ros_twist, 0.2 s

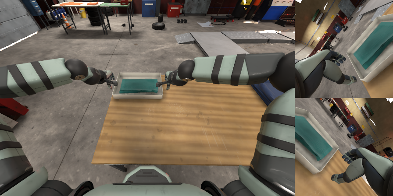R 587 -119 967, 21 1 -98, 98 0 21, 57, tips 13 4 104, 17 74 105, 3 74 105, -10 74 102. L 592 213 969, 21 0 -98, -98 0 -21, 57, tips 13 -5 105, 18 -74 106, 4 -74 105, -11 -74 102. Base. Head 0 50. Camera 130 0 1378, 64 0 -77, 0 -100 0

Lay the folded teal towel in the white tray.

right_twist: {linear: {x: 0.004, y: 0.001, z: -0.003}, angular: {x: 0.00, y: 0.00, z: 0.00}}
right_gripper: {position: 0.057}
right_thumb: {thumb_x: 0.000, thumb_y: 0.000, thumb_z: 0.000}
right_index: {index_x: 0.000, index_y: 0.000, index_z: 0.000}
right_middle: {middle_x: 0.000, middle_y: 0.000, middle_z: 0.000}
right_ring: {ring_x: 0.000, ring_y: 0.000, ring_z: 0.000}
left_twist: {linear: {x: 0.004, y: 0.001, z: -0.003}, angular: {x: 0.00, y: 0.00, z: 0.00}}
left_gripper: {position: 0.057}
left_thumb: {thumb_x: 0.000, thumb_y: 0.000, thumb_z: 0.000}
left_index: {index_x: 0.000, index_y: 0.000, index_z: 0.000}
left_middle: {middle_x: 0.000, middle_y: 0.000, middle_z: 0.000}
left_ring: {ring_x: 0.000, ring_y: 0.000, ring_z: 0.000}
cmd_vel: {linear: {x: 0.000, y: 0.000}, angular: {z: 0.00}}
head: {pan: 0.00, tilt: 0.00}
